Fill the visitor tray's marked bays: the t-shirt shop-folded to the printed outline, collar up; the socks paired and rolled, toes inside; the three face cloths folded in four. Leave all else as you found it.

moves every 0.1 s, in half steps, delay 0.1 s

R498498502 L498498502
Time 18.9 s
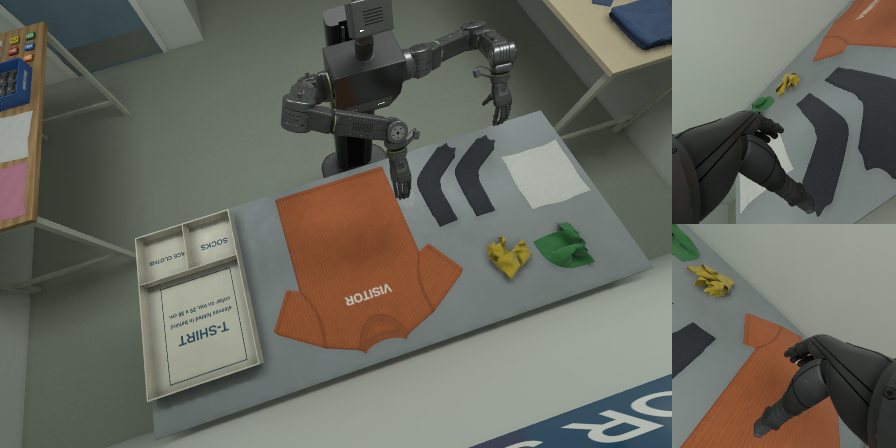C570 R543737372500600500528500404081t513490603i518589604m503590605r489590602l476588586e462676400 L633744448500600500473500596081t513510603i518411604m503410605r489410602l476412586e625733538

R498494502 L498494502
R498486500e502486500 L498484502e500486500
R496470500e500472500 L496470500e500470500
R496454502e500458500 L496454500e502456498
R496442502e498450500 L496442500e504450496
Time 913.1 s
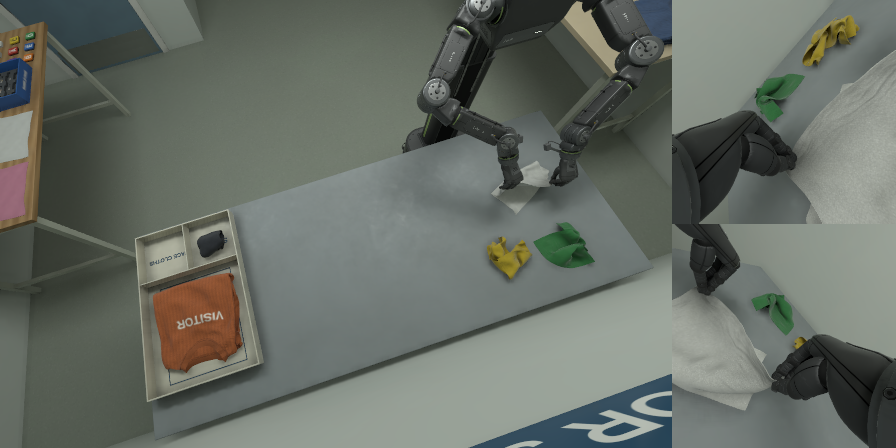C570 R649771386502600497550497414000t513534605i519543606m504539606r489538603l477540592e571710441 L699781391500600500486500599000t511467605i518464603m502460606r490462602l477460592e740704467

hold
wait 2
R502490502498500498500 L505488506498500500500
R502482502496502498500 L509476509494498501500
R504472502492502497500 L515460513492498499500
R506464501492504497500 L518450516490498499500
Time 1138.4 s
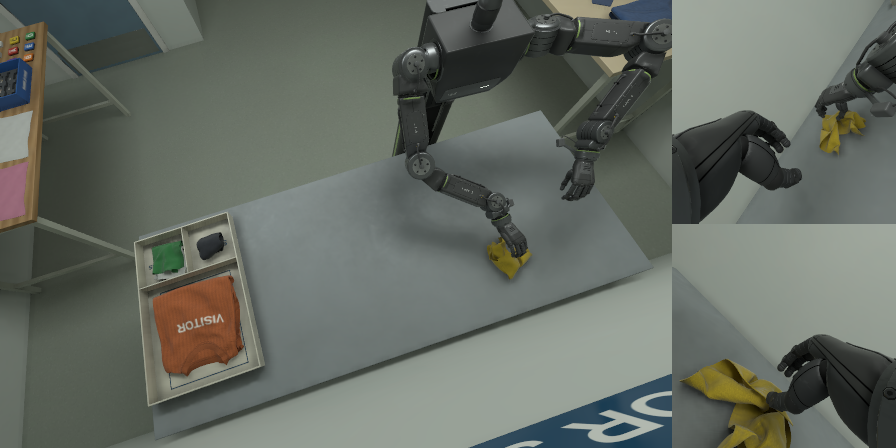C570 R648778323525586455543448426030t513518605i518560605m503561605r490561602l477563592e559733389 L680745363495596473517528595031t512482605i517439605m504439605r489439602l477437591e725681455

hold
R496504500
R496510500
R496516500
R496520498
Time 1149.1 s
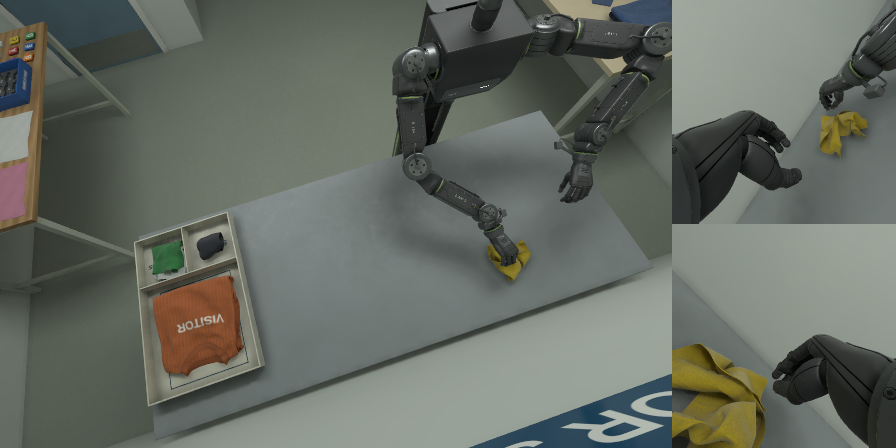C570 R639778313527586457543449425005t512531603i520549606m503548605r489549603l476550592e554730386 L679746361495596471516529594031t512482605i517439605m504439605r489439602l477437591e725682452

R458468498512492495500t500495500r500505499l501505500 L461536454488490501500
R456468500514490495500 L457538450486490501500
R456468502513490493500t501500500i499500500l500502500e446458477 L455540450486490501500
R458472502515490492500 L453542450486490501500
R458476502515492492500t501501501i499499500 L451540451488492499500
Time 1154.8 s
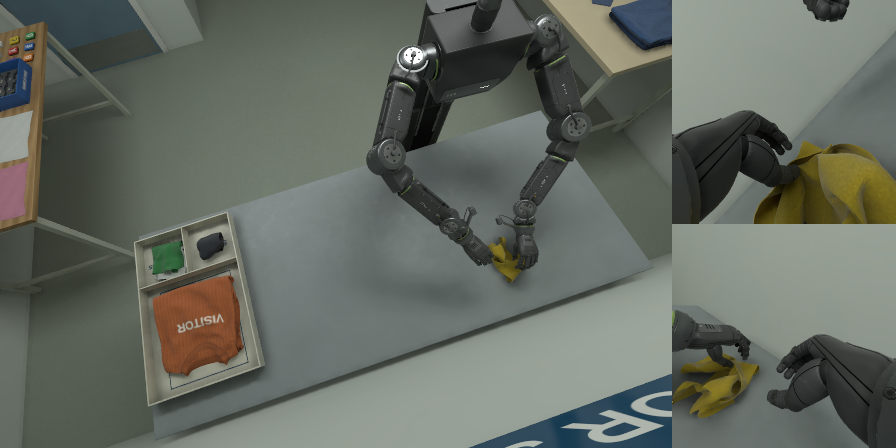C570 R613763316548588500551473418024t513521605i518558605m503558605r489558602l477560592e526697374 L650785311500586449500551586021t512477605i518445606m504443605r489444602l477443591e681721412

L501504510t500495500i500506500r500505500l500504500
L499504512t500495500i500506500m500506500r500505500l500504500
L499502510t500495500i500506500m500506500r500505500l500504500
Lt500495500i500506500m500506500r500505500l500504500
Lt500495500i500507499m500506500r500505500l500504500
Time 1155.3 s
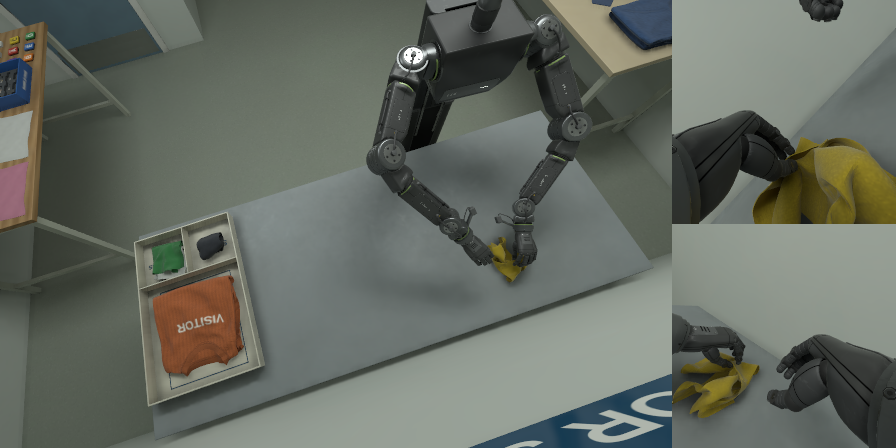C570 R613763316548588500551473418024t513521605i518558605m503558605r489558602l477560592e526697374 L650786313500586449500551586004t513470605i518454606m504452606r489452602l477450591e682722412

L500498504t500494499i500507498m500506499r500505500l500504500
Lt500494500m500506499r500505500l500504500
Lm500507499r500506500l500504500
Lt500493498m500503499r500505500l500506500
Lt501487495i499507497m500505497
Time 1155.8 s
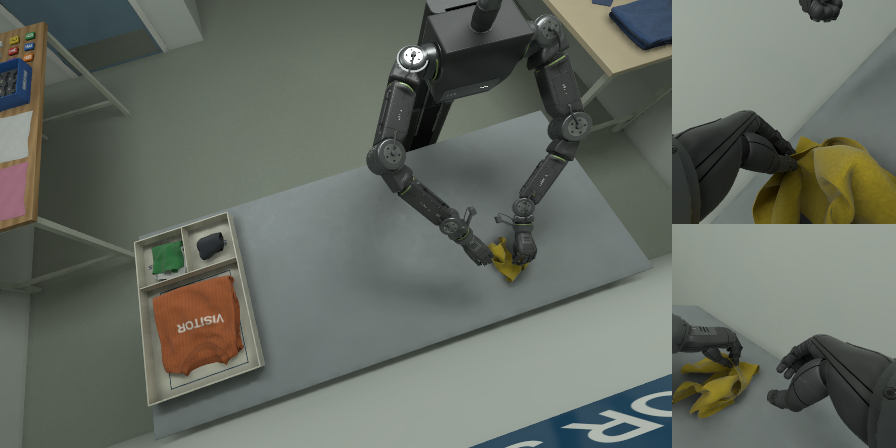C570 R613763316548588500551473418024t513521605i518558605m503558605r489558602l477560592e526697374 L650786313500586449500551586000t512469606i519458605m503456607r489458603l477455591e682722412

Lt502482493i498510496m500506496
hold
L500498502
hold
hold
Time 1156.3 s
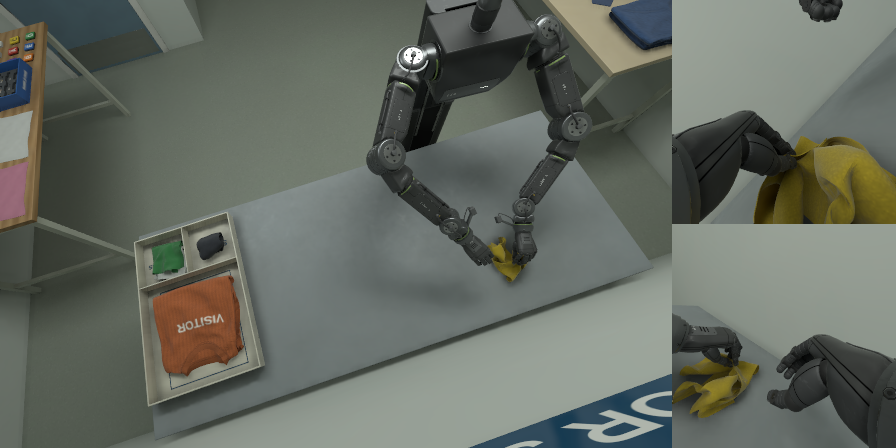C570 R613763316548588500551473418024t513521605i518558605m503558605r489558602l477560592e526697374 L650786313500586449500551586000t513467605i518459605m502457606r489462602l477460591e682722412

L500488502500498500500
L500478502502494500500
L500466502504492500500
L498458504506488499500
L499450506508486501500
L499444508510482501500e513458485
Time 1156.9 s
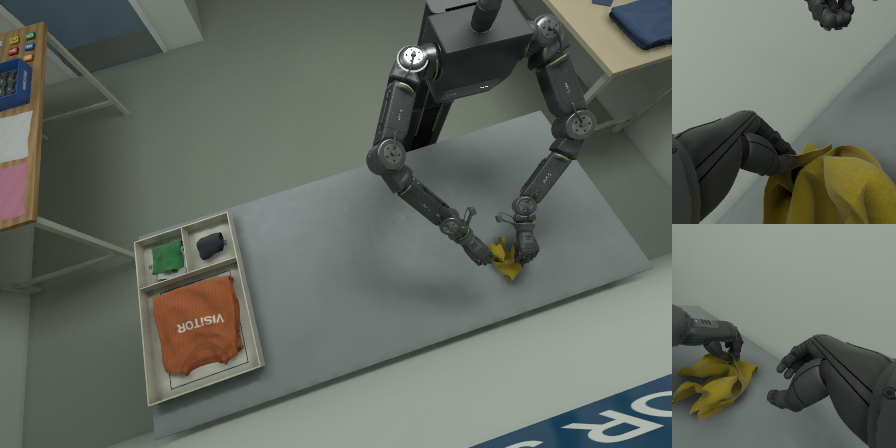C570 R613763316548588500551473418024t513521605i518558605m503558605r489558602l477560592e526697374 L650782313502587450497550587000t513467605i518458605m502458606r489462602l477460591e684719411

L499440512512480501500e513452485
L500442516512478501500e509456485
L498446520512480501500
L498452522512482501500
L498460520510484501500
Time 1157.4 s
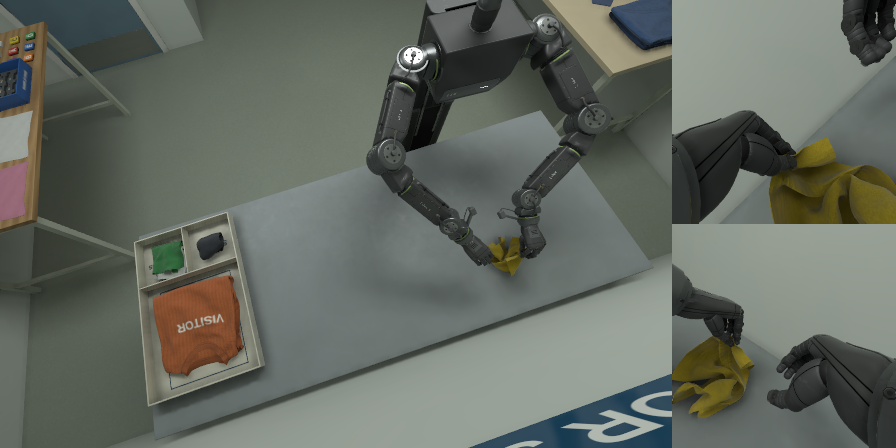C570 R613763316548588500551473418024t513521605i518558605m503558605r489558602l477560592e526697374 L650771315507590458484543589000t513467605i518458605m502458606r489462602l477460591e687709409

L500468516506488501500
L501482510504492502500
hold
hold
L500498502
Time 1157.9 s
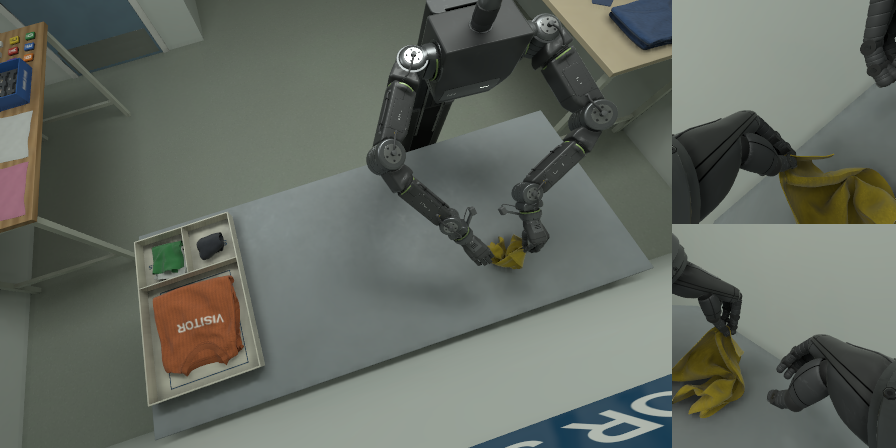C570 R613763316548588500551473418024t513521605i518558605m503558605r489558602l477560592e526697374 L649764319510593464475537589000t513467605i518458605m502458606r489462602l477460591e688706408

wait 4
R504500504501500494500t500498500i500502500m500502500r500502500l500502500
R510500501505500489500
R518502500508500481500
R524504498510502477500
R530508497511502473500
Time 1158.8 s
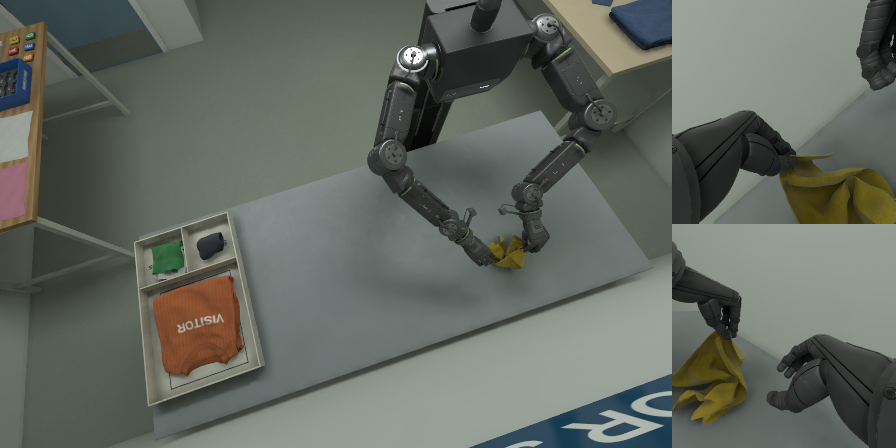C570 R615763316553585503549472418028t512519605i518560606m503559605r489560602l477562592e527698374 L649764319510593464475537589000t513467605i518458605m502458606r489462602l477460591e688706408

R532510495513502471500
R536512496513502469500
R536512498515502466500
R538514500515502466500
R538516500515502466500
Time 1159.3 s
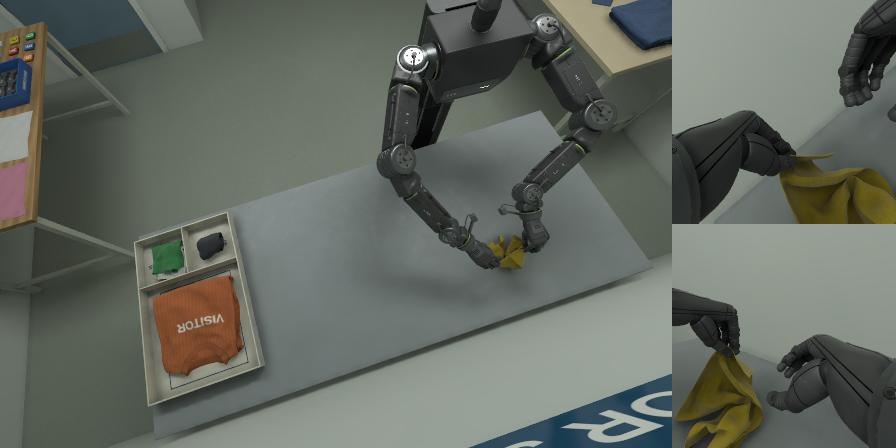C570 R623765315570570510542470414028t512519605i518560606m503560605r489560602l477562592e535703373 L649764319510593464475537589000t513467605i518458605m502458606r489462602l477460591e688706408

R540516500513502471500
R540516500512502475500
R542516502508500479500
R543518504506498483500
R543518504503498488500
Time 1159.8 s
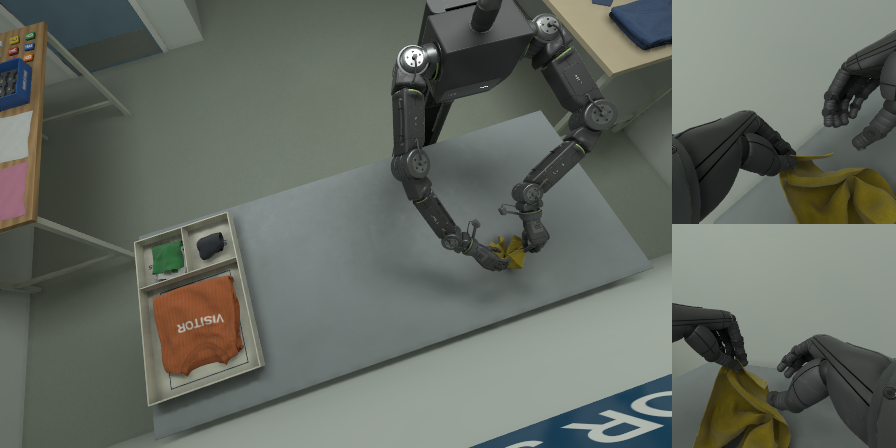C570 R632768314584552516535471411028t512519605i518560606m503560605r489560602l477562592e548712375 L650764319510593464475537589000t513467605i518458605m502458606r489462602l477460591e688706408

R541518504503498492500
R533516505503500494500
R527510507501500494500
hold
R507498507500500498500
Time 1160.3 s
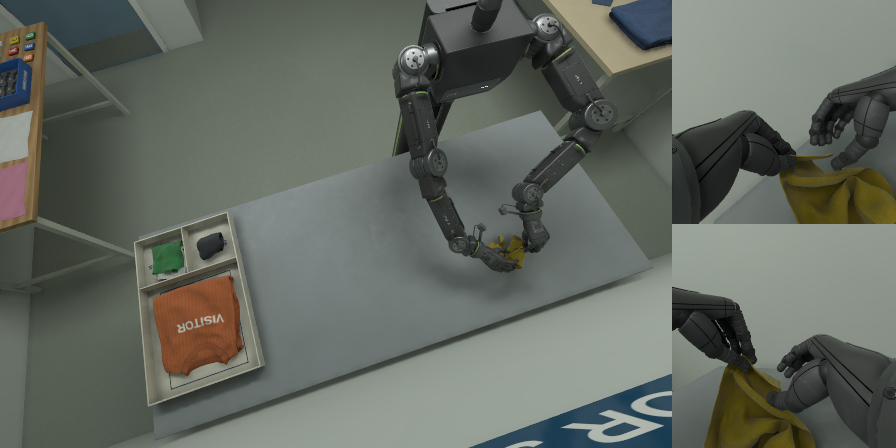C570 R640772314587546519534471411028t512519605i518560606m503560605r489560602l477562592e564720381 L650764319510593464475537589000t513467605i518458605m502458606r489462602l477460591e688706408

hold
L498498502
hold
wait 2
Rt500507500i500494500m500495500r500495500l500496500
R497496506
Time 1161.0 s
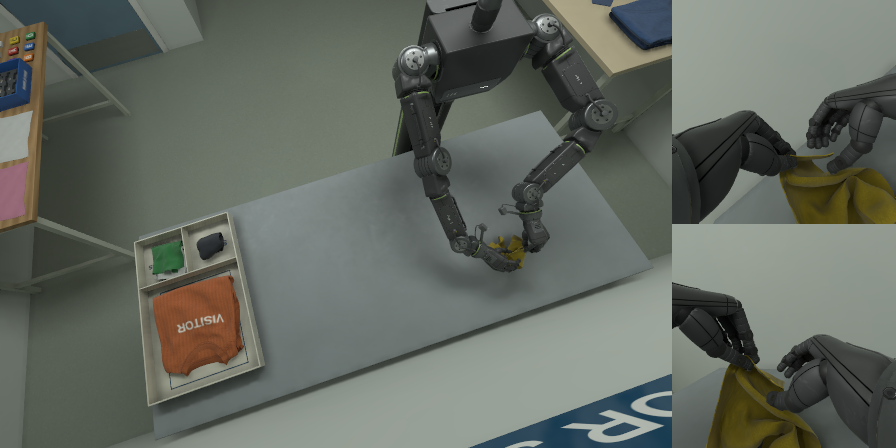C570 R641772315587545519534471411028t512519605i518560606m503560605r489560602l477562592e567721382 L650764319510593464475537589000t513467605i518458605m502458606r489462602l477460591e688706408

Rt500507500i500494500m500495500r500495500l500495500
Rt500506500i500494500m500495500r500495500l500495500
Rt500506500i500494500m500495500r500495500l500495500
Rt500506500i500494500m500495500r500495500l500494500
Rt500506500i500494500m500495500r500495500l500494500
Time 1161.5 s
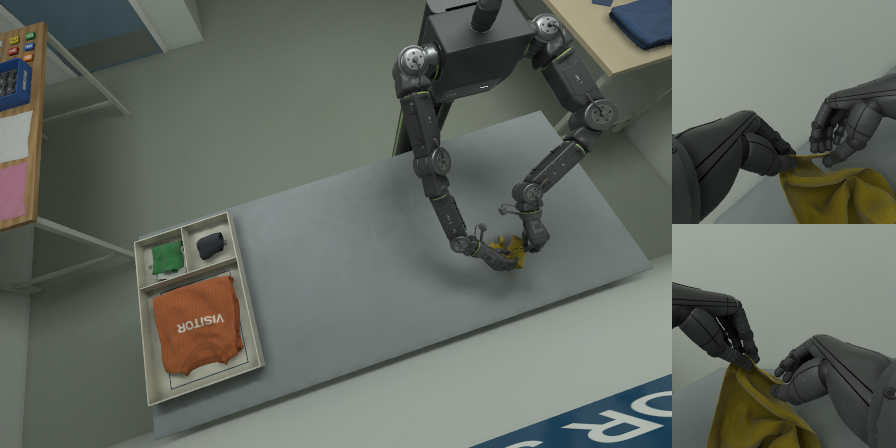C570 R641772315587545519534471411009t513529605i518550606m503551605r489552602l477554592e566721382 L650764319510593464475537589000t513467605i518458605m502458606r489462602l477460591e688706408

Rt500506500i500494500m500495500r500495500l500494500
Rt500506500i500493499m500495500r500495500l500494500
Rt500507499i500493498m500494500r500495500l500494500
Rt500508499i500492498m500494500r500495500l501494500
Rt500505499i499496499m500494500r500495500l501494500
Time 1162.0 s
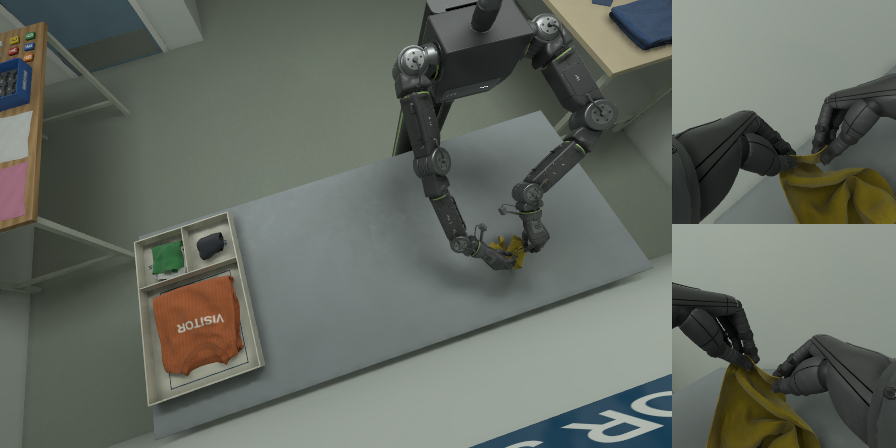C570 R641772315587545519534471411000t512533606i518545606m503545606r489544602l476545592e566721382 L650764319510593464475537589000t513467605i518458605m502458606r489462602l477460591e688706408

Rt501508498i499495499m501496499r500494500
Rt501514496i498492497m501495497
Rt502519494i499489496m501494497
hold
hold
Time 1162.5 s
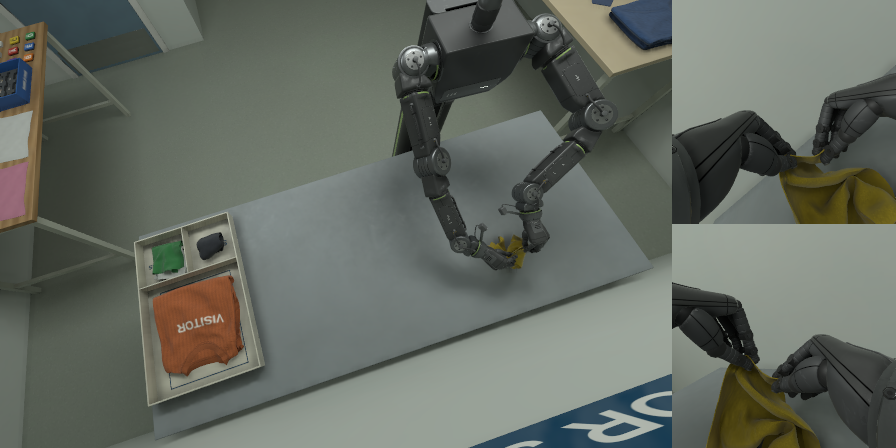C570 R641772315587545519534471411000t512534606i519544606m503543607r489538602l477540592e566721382 L650764319510593464475537589000t513467605i518458605m502458606r489462602l477460591e688706408

hold
R497496508t502519494
hold
hold
hold
hold
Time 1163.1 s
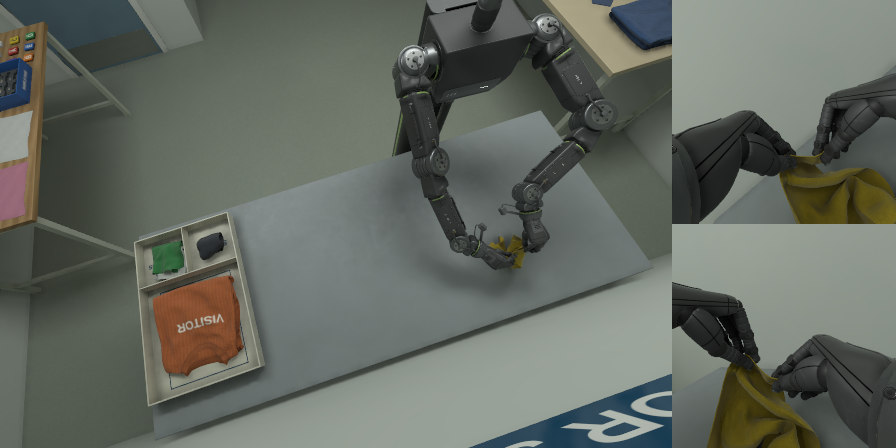C570 R641772315587545519534471411000t512534606i520543606m503542607r489538602l477540592e565721381 L649764319510593464475537589000t513467605i518458605m502458606r489462602l477460591e688706408

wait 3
Lt500491497i500504499m501500499r500495500l499496501
Lt500503499i500493501m501491500r499484502l498490501
Lt499511499i500487500m501486499r499484501l500482500
Lt500512499i499483499m500487499r500486500l500485500
Li500488499
Lm500496500r501496499l501496500
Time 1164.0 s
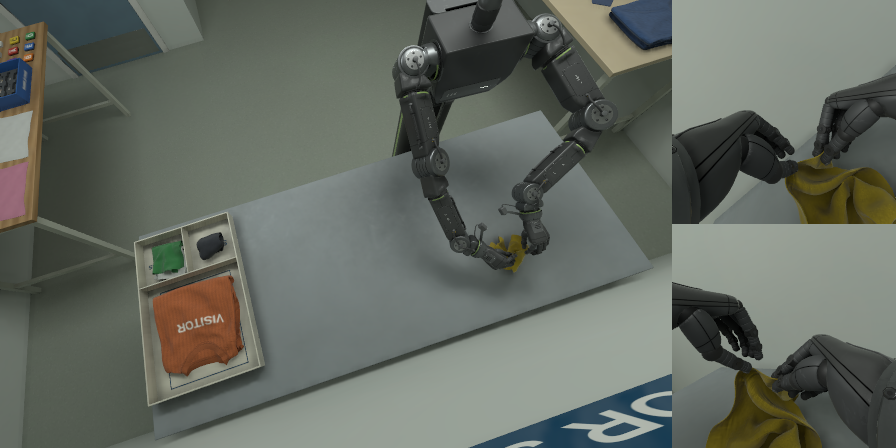C570 R641772315587545519534471411000t512534606i519543606m503542607r489538602l477540592e565721381 L650764319510593464475537589015t513475604i518449606m503446605r489446603l476445592e688706408

Lt500501500
hold
hold
hold
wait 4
R495494507 L507486507500504504500
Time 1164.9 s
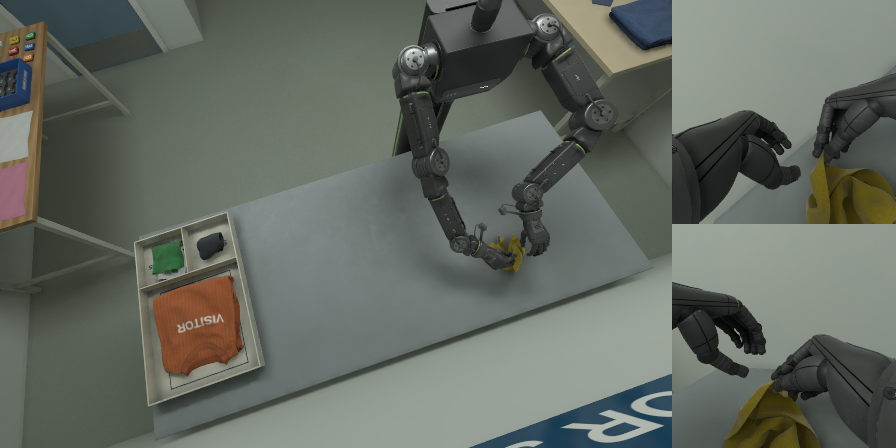C570 R641772315587545519534471411000t512534606i519543606m503542607r489538602l477540592e565721381 L650764319510593464475537589024t513479604i518442606m503442605r490442602l477441592e688706408

R493490507498500502500 L517472512501508508500
R489484507498502504500 L530460521501514514500
R487476509497502506500 L539456528502518518500e568466542
R483468512497502508500 L548456538502520524500e575462551
R481458514495502511500 L555462545503520530500
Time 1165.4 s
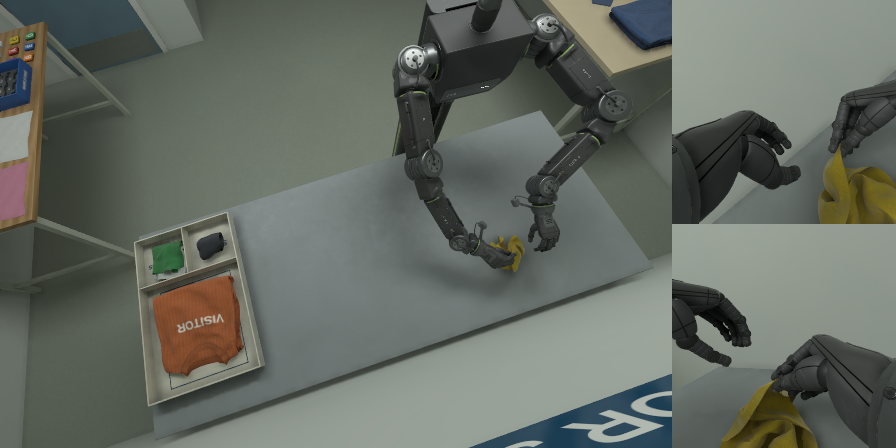C570 R640771315587547518534471411000t512534606i519543606m503542607r489538602l477540592e558717378 L654758322501593464478535591024t513479604i518442606m503442605r490442602l477441592e697702413

R479450516493500513500 L559468552503520534500
R478444518493500513500 L560474556503520534500
R476438518493500513500 L558478561503520534500
R476434520493502513500 L554484561505520534500
R476432522493502513500 L548488562505518534500
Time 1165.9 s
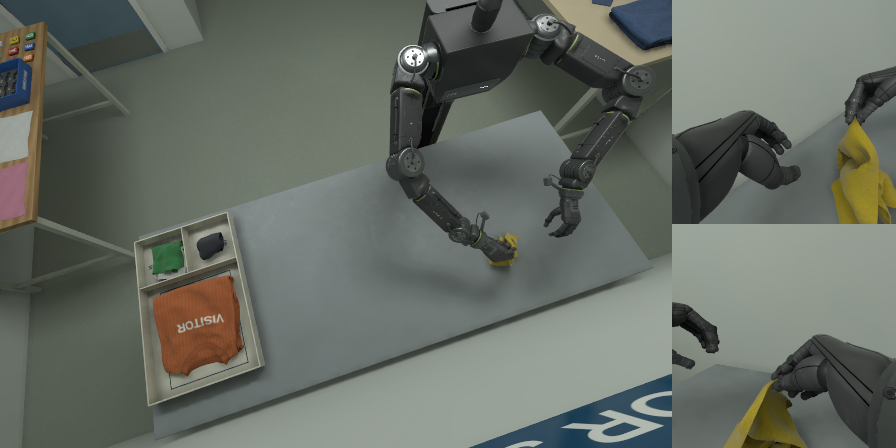C570 R635759318582556514536470412000t512534606i519543606m503542607r489538602l477540592e542709374 L666751334472591469486528595024t513479604i518442606m503442605r490442602l477441592e713696429

R476430526493500513500 L540494560505518534500
R477426530491500513500 L534496559505514534500
R477420534491502515500 L530498559505512534500
R476416539490502517500 L526500562506510536500
R474410541488504517500 L524500562507508535500e503438508
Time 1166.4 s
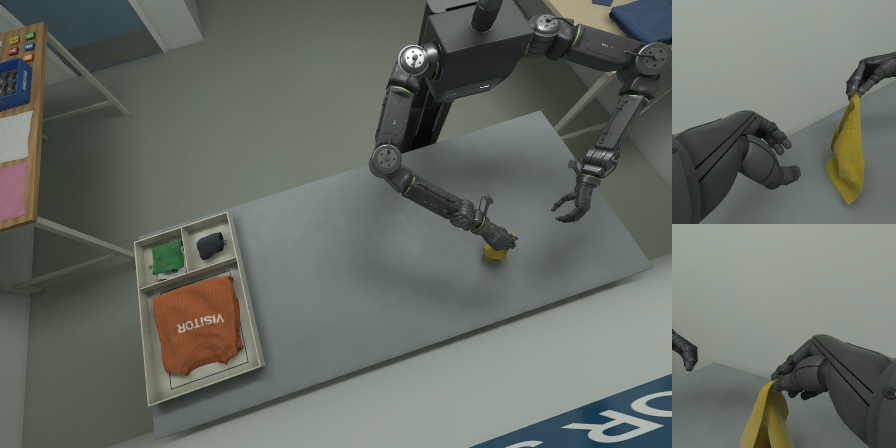C570 R630743324575566509537469413000t512534606i519543606m503542607r489538602l477540592e526708377 L674750347446581477491522597024t513479604i518442606m503442605r490442602l477441592e721687441

R472408543488504517500 L520502558507508533500e501454506
R474408543489504515500 L513504553509510533500e500478504
R476410545489504515500e470468503 L506502542507510529500e500494502
R478414544490504517500 L503502530507508525500e502508504
R478414544488504517500 L498504520506506520500
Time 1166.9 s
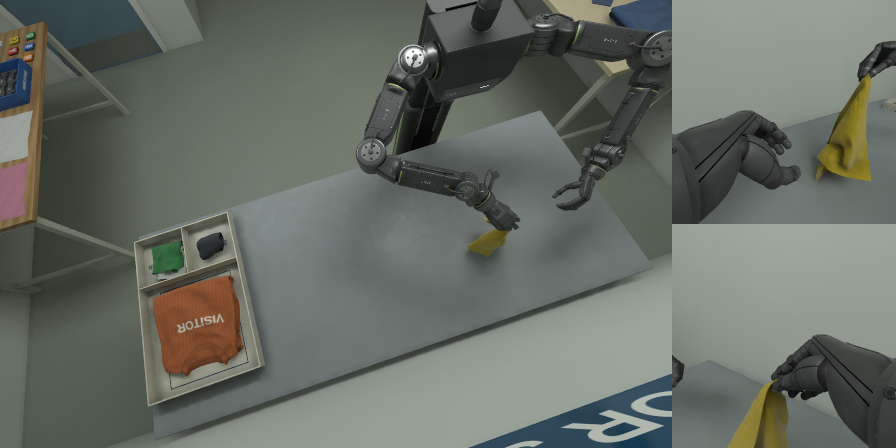C570 R624724332566575500539465414000t512534606i519543606m503542607r489538602l477540592e516705380 L677750358426566484493515599024t513479604i518442606m503442605r490442602l477441592e722679443

R478416544488504517500 L496504517504502516500
R480422542490504517500 L491506513503502514500
R482428540491504515500 L491504509503502510500e500516498
R485440534491504513500 L490504503503502508500e500516498
R488454525493502509500 L492502501501500506500e500516500
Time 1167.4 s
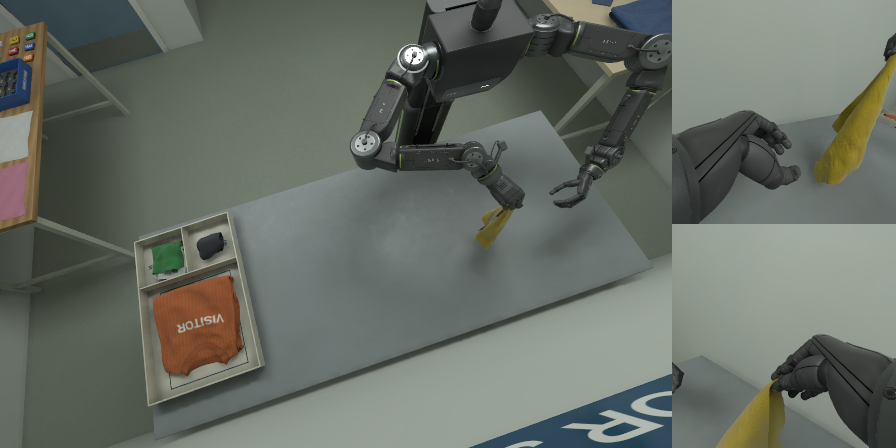C570 R620708340557582491540463416000t512534606i519543606m503542607r489538602l477540592e512696379 L676751361419558488493511599024t513479604i518442606m503442605r490442602l477441592e722681444

R494472517 L496502500500500504500e500510498
R495486509498500502500 L498500502
hold
hold
hold
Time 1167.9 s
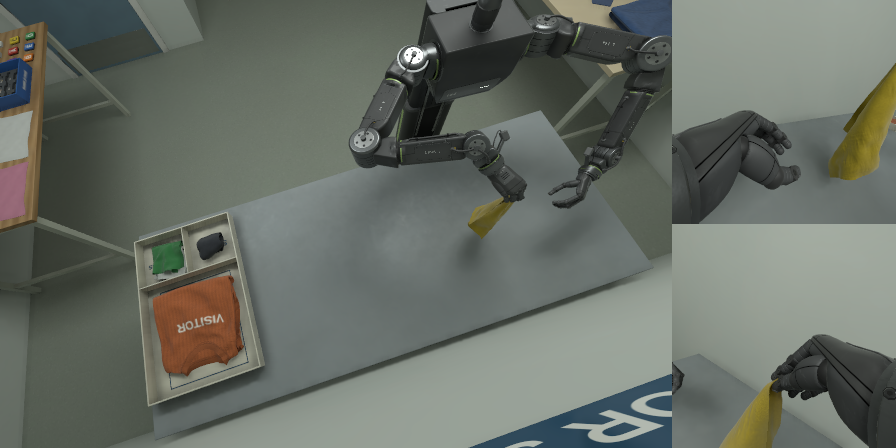C570 R618703343553584488540462417000t512535606i519543606m503542607r489538602l477540592e512692379 L675751361418556489493510599024t513479604i518442606m503442605r490442602l477441592e722683445

hold
hold
L496498502
R498500500
hold
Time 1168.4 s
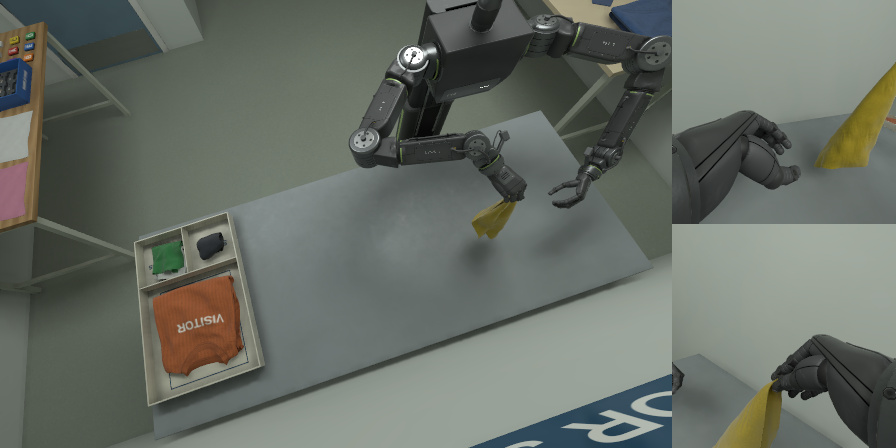C570 R618703343553584488541462417000t512535606i519543606m503542607r489538602l477540592e512692379 L675751361418556489493510599024t513479604i518442606m503442605r490442602l477441592e722683445

hold
hold
hold
hold
hold
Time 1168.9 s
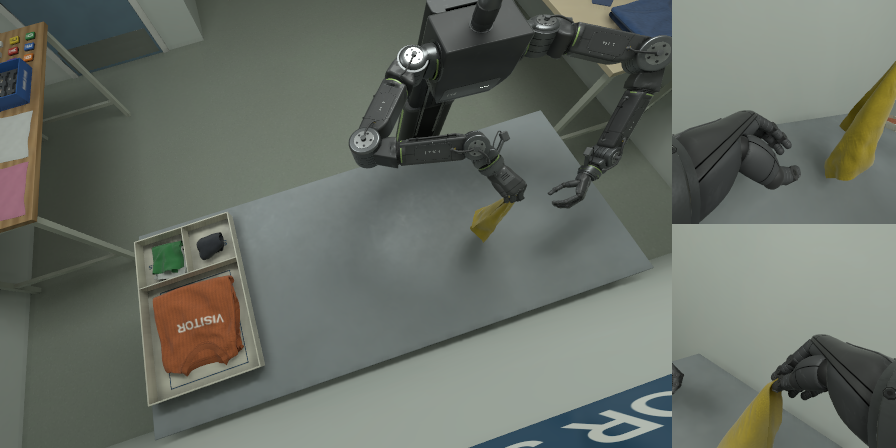C570 R618703343553584488541462417000t512535606i519543606m503542607r489538602l477540592e512692379 L675751361418556489493510599024t513479604i518442606m503442605r490442602l477441592e722683445

hold
hold
hold
hold
hold
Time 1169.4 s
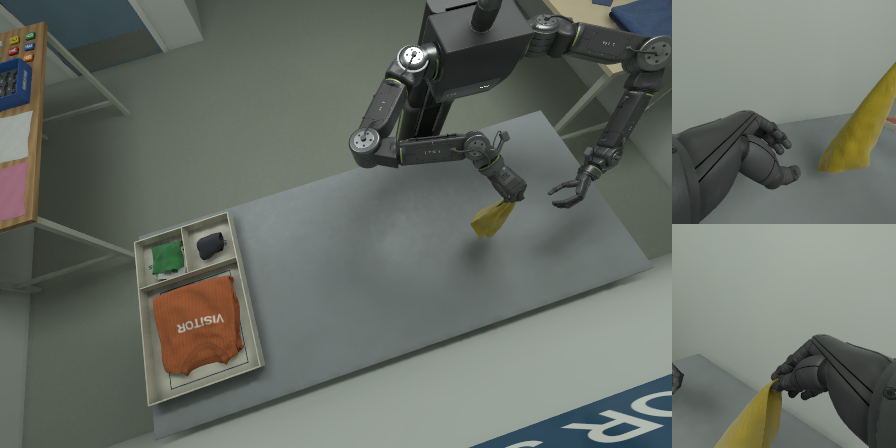C570 R618703343553584488541462417000t512535606i519543606m503542607r489538602l477540592e512692379 L675751361418556489493510599024t513479604i518442606m503442605r490442602l477441592e722683445

hold
hold
hold
hold
hold
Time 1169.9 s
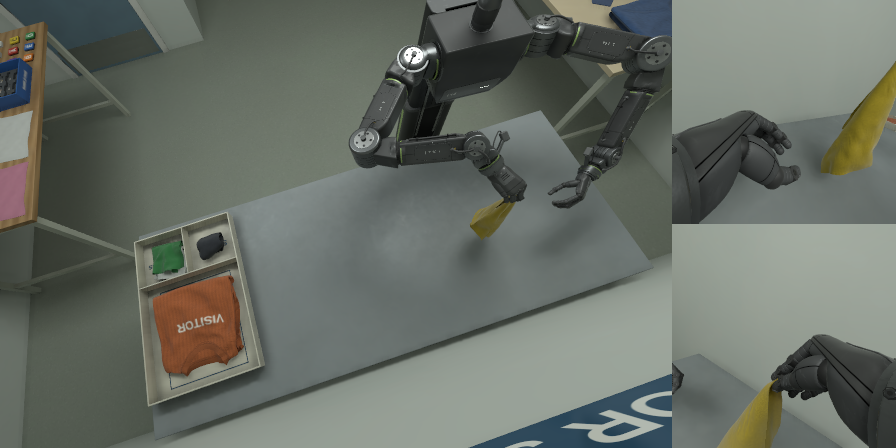C570 R618703343553584488541462417000t512535606i519543606m503542607r489538602l477540592e512692379 L675751361418556489493510599024t513479604i518442606m503442605r490442602l477441592e722683445

hold
hold
hold
hold
hold
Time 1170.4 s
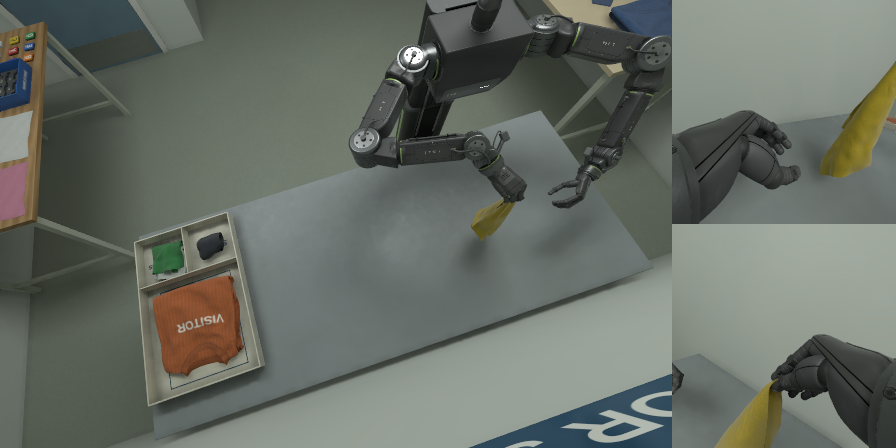C570 R618703343553584488541462417000t512535606i519543606m503542607r489538602l477540592e512692379 L675751361418556489493510599024t513479604i518442606m503442605r490442602l477441592e722683445

hold
hold
hold
hold
hold
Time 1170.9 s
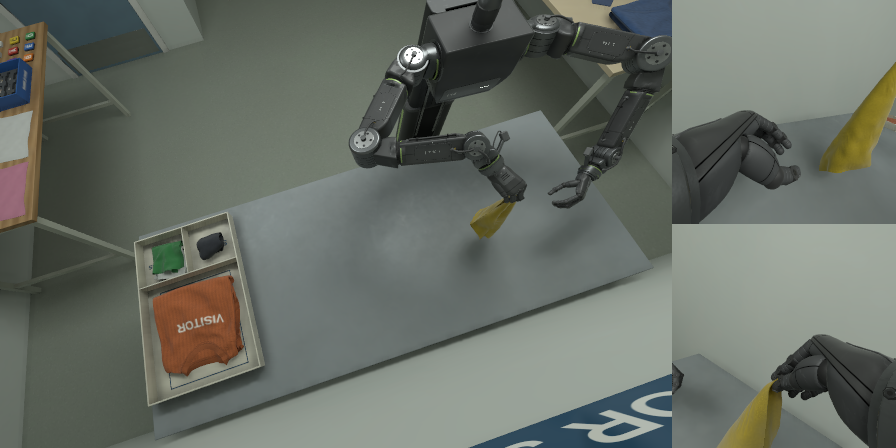C570 R618703343553584488541462417000t512535606i519543606m503542607r489538602l477540592e512692379 L675751361418556489493510599024t513479604i518442606m503442605r490442602l477441592e722683445

hold
hold
hold
hold
hold
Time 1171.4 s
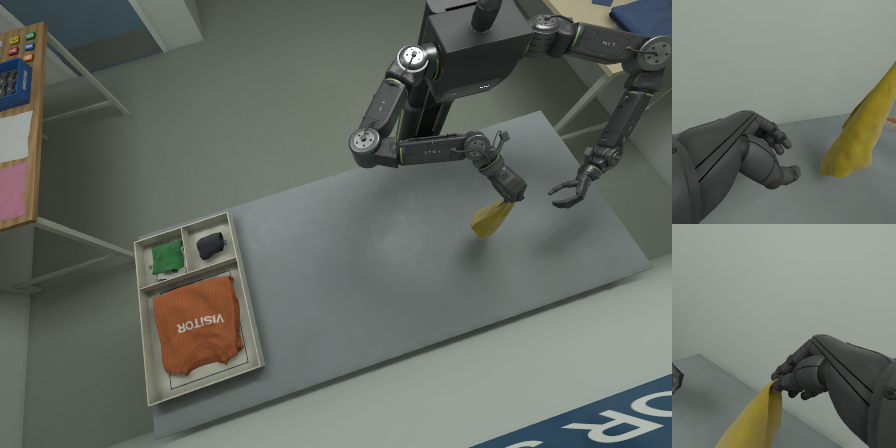C570 R618703343553584488541462417000t512535606i519543606m503542607r489538602l477540592e512692379 L675751361418556489493510599024t513479604i518442606m503442605r490442602l477441592e722683445

hold
hold
hold
hold
hold
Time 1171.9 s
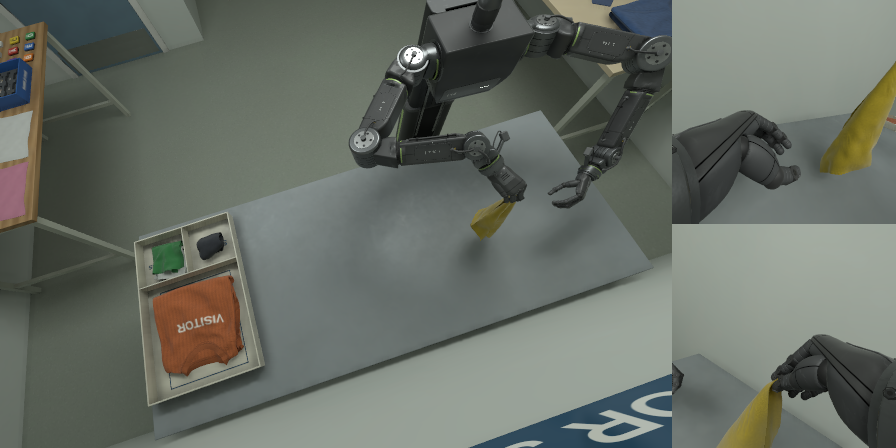C570 R618703343553584488541462417000t512535606i519543606m503542607r489538602l477540592e512692379 L675751361418556489493510599024t513479604i518442606m503442605r490442602l477441592e722683445

hold
hold
hold
hold
hold
